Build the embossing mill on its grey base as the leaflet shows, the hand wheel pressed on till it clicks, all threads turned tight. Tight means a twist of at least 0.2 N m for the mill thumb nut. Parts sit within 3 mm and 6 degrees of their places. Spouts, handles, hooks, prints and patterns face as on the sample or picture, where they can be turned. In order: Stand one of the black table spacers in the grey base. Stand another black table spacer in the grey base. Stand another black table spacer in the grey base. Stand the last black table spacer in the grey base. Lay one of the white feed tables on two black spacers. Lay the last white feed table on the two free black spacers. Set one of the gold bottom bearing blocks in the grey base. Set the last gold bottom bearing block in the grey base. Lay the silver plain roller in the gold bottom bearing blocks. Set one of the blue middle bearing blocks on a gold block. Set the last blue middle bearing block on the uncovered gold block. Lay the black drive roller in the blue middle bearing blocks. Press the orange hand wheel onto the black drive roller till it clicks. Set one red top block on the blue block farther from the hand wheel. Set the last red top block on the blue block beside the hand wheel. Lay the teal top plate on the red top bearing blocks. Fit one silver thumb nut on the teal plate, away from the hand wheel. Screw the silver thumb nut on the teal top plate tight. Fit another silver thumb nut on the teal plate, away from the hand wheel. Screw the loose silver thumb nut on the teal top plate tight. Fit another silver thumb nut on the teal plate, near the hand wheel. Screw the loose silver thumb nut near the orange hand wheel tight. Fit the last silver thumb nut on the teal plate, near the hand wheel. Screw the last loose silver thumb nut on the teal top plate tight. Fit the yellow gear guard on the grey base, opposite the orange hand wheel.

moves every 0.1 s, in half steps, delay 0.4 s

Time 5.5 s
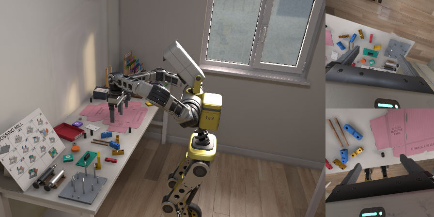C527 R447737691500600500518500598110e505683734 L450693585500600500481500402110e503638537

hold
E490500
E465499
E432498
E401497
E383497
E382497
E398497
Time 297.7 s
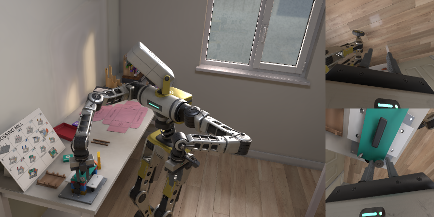C527 R416754529499600501586501551033e418680599 L527726499499600501430500429040e597682516

R500502500500396500500
R500500500500394500500e498502498
R500500500502394500500
R500500498500394500500
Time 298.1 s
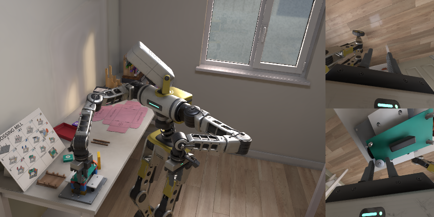C527 R416754529499600500533501595033e418680599 L527726499499600501430500429040e597681516

R500502500500394500500
R500500502500396500500e498498500
R500498500500396500500
R500498498500394502500
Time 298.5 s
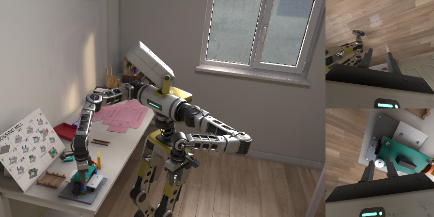C527 R416754529499600499446500584033e417682600 L527726499499600501430500429040e597681517

R500502500502394500500
R500502500502394500500e502504500
R500500500500394500500 Le500500500
R500498500500394500500
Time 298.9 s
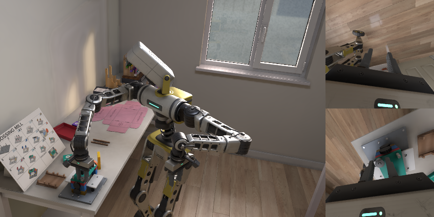C527 R416754529500600499402500520033e417683600 L527726499499600501430500429040e597681517

R500500500500396500500
R500502500500394500500
R500500500500394500500e500502500
R500500502500394500500
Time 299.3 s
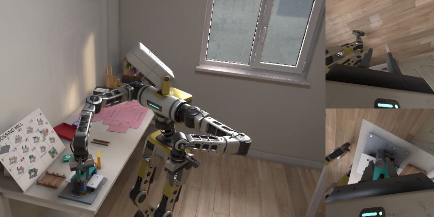C527 R416754529500600500418500442033e417684600 L527725499499600501430500429040e597681516

R500500500500394500500
R500500500500396500500e500502502
R500500500500396502500
R500500500500402502500
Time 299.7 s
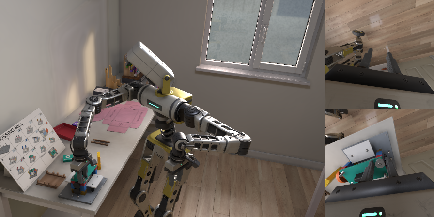C527 R416754530501600500485500401033e417685600 L527726499499600501430500429040e597681516

R500500500500438500500
hold
hold
R500500500500500500500
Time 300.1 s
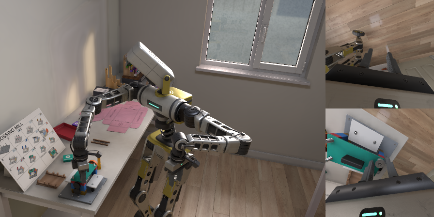C527 R416754530500600500552500415033e417685600 L527726499499600501430500429040e597682516

hold
hold
R500500500500500500480
Re502490496
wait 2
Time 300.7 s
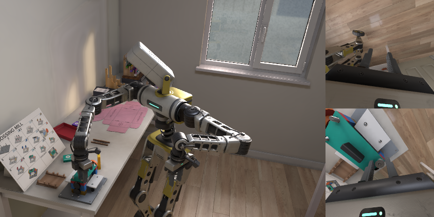C527 R416754530500600500573500432033e417686600 L527726499499600501430500429040e597682516

R500500500500508500500
R500500500500546500500
R500500500500584500500
R500500500500602500500
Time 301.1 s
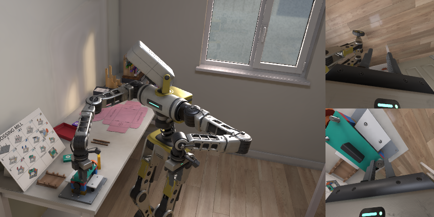C527 R416754530500600500573500432024e417685600 L527726499499600501430500429040e597680517

R500500500500606500500e500496498
R500500500500606500500
R500500500500604500500
R500500500500606500500e500496502
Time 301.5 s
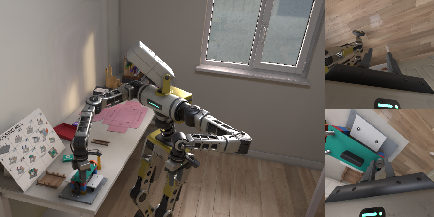C527 R416754530500600500538500408024e417685600 L527726499499600501430500429040e597680517

R500500502500606502500
R500500502500606502500
R500500502500606500500e500492500
R500500502500606500500
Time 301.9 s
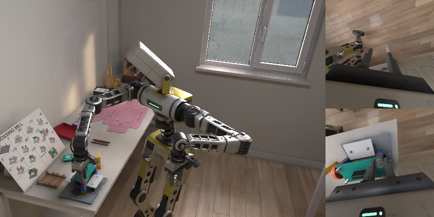C527 R416754529500600500460500408024e417685600 L527726499499600501430500429040e597681516

R500500502500606502500
R502500502500604502500
R502500502500604500500e500494500
R502500502500606500500
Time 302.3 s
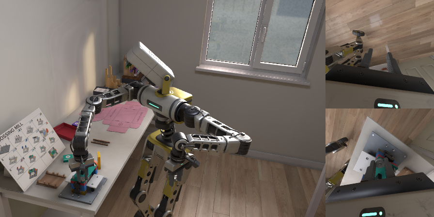C527 R416755529500600500406500466024e417684600 L527726499499600501430500429040e597682516

R502500502500606500500
R502500502500606500500e502492498 Le500500498
R502500502500606500500
R504500502500606500500
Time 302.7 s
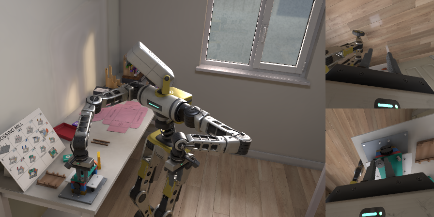C527 R415755529500600500410500544024e417683600 L527726499499600501430500429040e597681516

R504502502500604500500e502494498 Le500500498
R504502502500604500500
R504502500500606500500
R504502500500606500500e502494496
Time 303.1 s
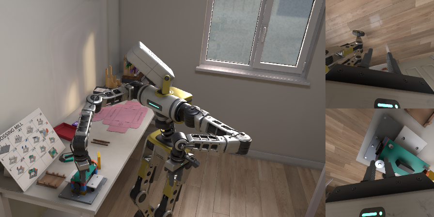C527 R415755529499600500470500595024e418682599 L527726499499600501430500429040e597681516

R504502500500604500500
R504502500500606500500
R502502500500598500510e502494498 Le500502500
R502502500500560500509
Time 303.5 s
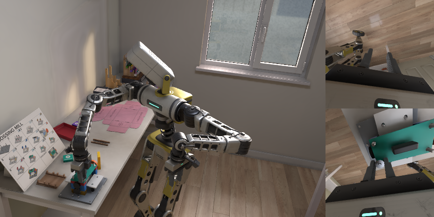C527 R415755530500600501548500588024e418681599 L527726499499600501430500429040e597681517

hold
R500498500500504500500
R500498500500494500500
R500500500500454500500
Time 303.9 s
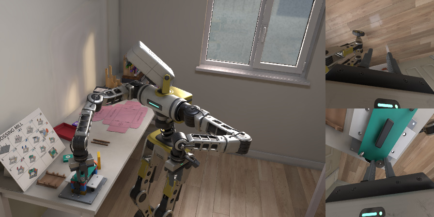C527 R416755530500600501594500533033e419680598 L527726499499600501430500429040e597681517

R500500500500414500500
R500500500500398500500
R500500500500396500500e498502500
R500500500500394500500
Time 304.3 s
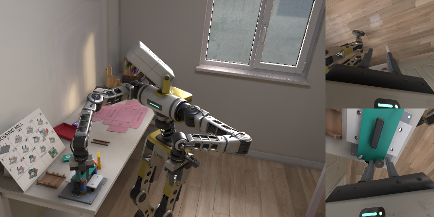C527 R416755530500600501593500536033e418680599 L527726499499600501430500429040e597681517

R500500498500394500500
R500500500500394500500e498502500
R498500500500394500500
R500500500500396500500
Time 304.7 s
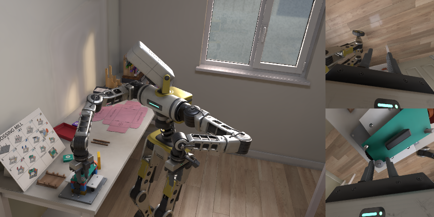C527 R416755530500600501551500586033e418681599 L527726499499600501430500429040e597681517

R500500500502396500500e500506502
R500500500502394500500
R500500500500394498500e500498498
R500502500500396498500
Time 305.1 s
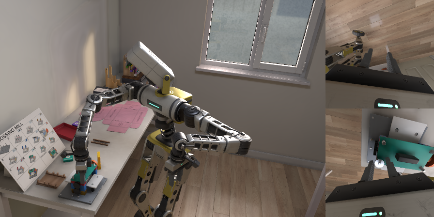C527 R416755529499600500464500593033e417682600 L527726499499600501430500429040e597681516

R498500500500396500500
R500502500500394500500
R500500500500394500500
R502500500500394500500e500498498
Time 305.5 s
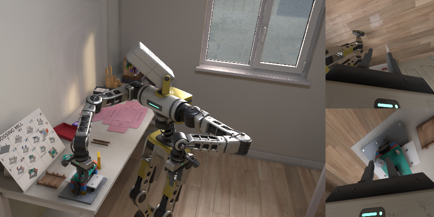C527 R416755530500600500408500539033e417683600 L527725499499600501430500429040e597681516

R500500500500394500500
R500498500500394500500
R500500500500394500500
R500500500500394500500e500500500
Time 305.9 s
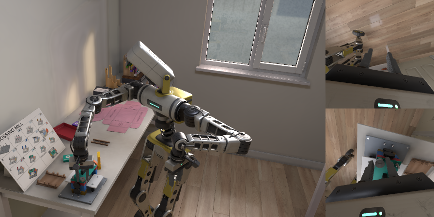C527 R416755530500600500408500460033e417684600 L527726499499600501430500429040e597681517

R500500500500396500500 Le500498500
R500500500500396500500
R500500500500394500500
R500502500500394500500
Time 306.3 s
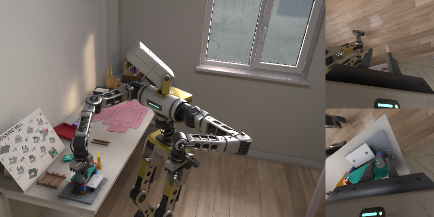C527 R416755530500600500466500406033e417685600 L527726499499600501430500429040e596682516

R500500500500402500500
R500500500500440500500
R500500500500478500500
R500500500
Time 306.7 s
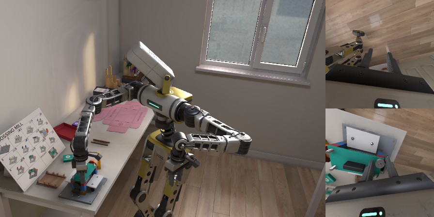C527 R416755530500600500544500410033e417686600 L527726499499600501430500429040e597681516

hold
R500500500500502500480
hold
hold
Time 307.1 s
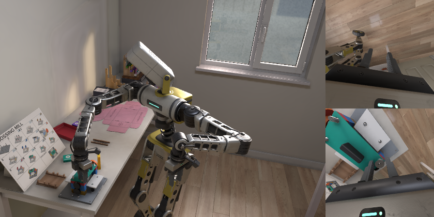C527 R416755530500600500574500432033e417686600 L527726499499600501430500429040e597681516

hold
R500500500500506500500
R500500500500544500500e500494500
R500500500500586500500
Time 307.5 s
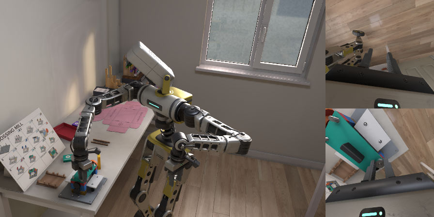C527 R416755530500600500573500432023e417686600 L527726499499600501430500429040e597681516

R500500500500602500500
R500500500500604500500e500494500
R500500500500606500500
R500500500500606500500
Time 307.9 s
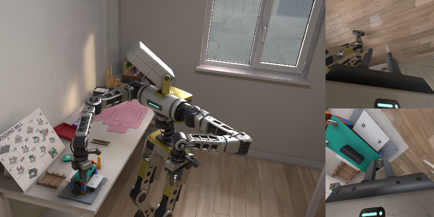C527 R416755530500600500555500417023e417686600 L527726499499600501430500429040e597682516

R500500500500606500500e502492496
R500500502500606500500
R500500502500606500500
R500500502502606500500
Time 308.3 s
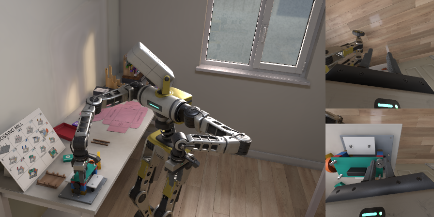C527 R416755529500600500479500402023e417685600 L527726499499600501430500429040e596682516

R502500502502606500500e502496496
R502500502500606500500
R502500502500604500500
R502500502500604500500e500492498
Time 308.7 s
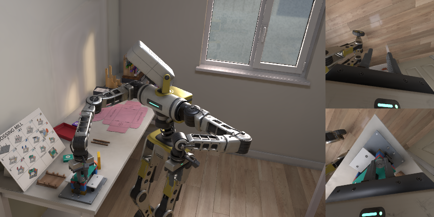C527 R416755529500600500415500448023e417684600 L527726499499600501430500429040e597680517

R502500502500606500500
R502500502500606500500
R502500502500606500500
R504500502500606500500e500494498
